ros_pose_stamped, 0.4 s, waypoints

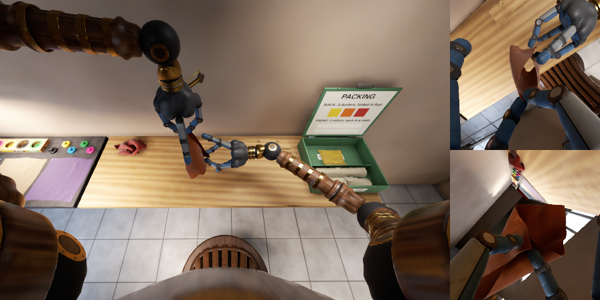R 525 74 198, 0 99 -14, -100 0 0, 19, tips 0 -18 179, 145 0 159, 0 20 179, -146 0 157. L 500 136 409, 0 0 -100, 18 -98 0, 0, tips 0 9 177, 115 0 177, -1 -9 176, -124 0 174. Base. Head 0 56. Camera 108 0 872, 56 0 -83, 0 -100 0
right_pose: {position: {x: 0.5250, y: 0.0744, z: 0.1979}, orientation: {x: -0.534, y: 0.534, z: 0.463, w: 0.464}}
right_gripper: {position: 0.0186}
right_thumb: {thumb_x: 0.0000, thumb_y: -0.0185, thumb_z: 0.1787}
right_index: {index_x: 0.1448, index_y: 0.0000, index_z: 0.1587}
right_middle: {middle_x: 0.0001, middle_y: 0.0198, middle_z: 0.1791}
right_ring: {ring_x: -0.1464, ring_y: 0.0001, ring_z: 0.1572}
left_pose: {position: {x: 0.5004, y: 0.1360, z: 0.4086}, orientation: {x: 0.996, y: 0.088, z: 0.001, w: 0.001}}
left_gripper: {position: 0.0000}
left_thumb: {thumb_x: 0.0000, thumb_y: 0.0092, thumb_z: 0.1765}
left_index: {index_x: 0.1152, index_y: 0.0000, index_z: 0.1770}
left_middle: {middle_x: -0.0006, middle_y: -0.0091, middle_z: 0.1765}
left_ring: {ring_x: -0.1243, ring_y: 0.0000, ring_z: 0.1740}
base: {forward: 0.0000, left: 0.0000, turn_left: 0.000}
head: {pan: -0.001, tilt: 0.978}

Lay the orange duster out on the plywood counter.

right_pose: {position: {x: 0.5251, y: 0.0746, z: 0.1979}, orientation: {x: -0.534, y: 0.534, z: 0.463, w: 0.464}}
right_gripper: {position: 0.0000}
right_thumb: {thumb_x: 0.0000, thumb_y: -0.0055, thumb_z: 0.1717}
right_index: {index_x: 0.1404, index_y: 0.0000, index_z: 0.1617}
right_middle: {middle_x: 0.0001, middle_y: 0.0000, middle_z: 0.1681}
right_ring: {ring_x: -0.1373, ring_y: 0.0001, ring_z: 0.1646}
left_pose: {position: {x: 0.5004, y: 0.1359, z: 0.4086}, orientation: {x: 0.996, y: 0.088, z: 0.001, w: 0.001}}
left_thumb: {thumb_x: 0.0000, thumb_y: -0.0062, thumb_z: 0.1666}
left_index: {index_x: 0.1153, index_y: 0.0000, index_z: 0.1769}
left_middle: {middle_x: 0.0001, middle_y: 0.0150, middle_z: 0.1594}
left_ring: {ring_x: -0.1295, ring_y: 0.0000, ring_z: 0.1709}
